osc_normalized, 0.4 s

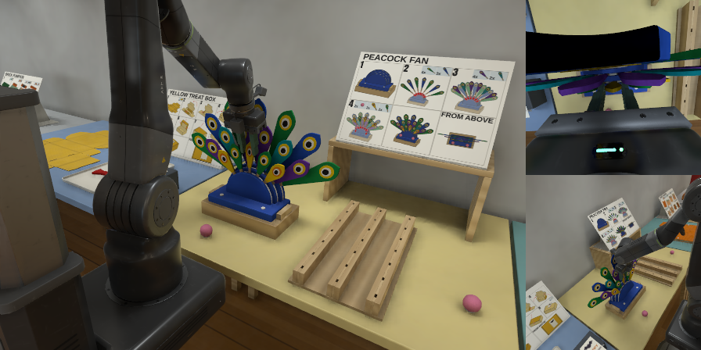R 475 22 225, 26 -1 -97, 0 -100 0, 29. Base. Camera -319 -504 557, 79 47 -40, 53 -85 3

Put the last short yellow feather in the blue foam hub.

[-0.002, 0.001, -0.039, 0.000, 0.000, 0.000, 0.51, 0.000, 0.000, 0.000]
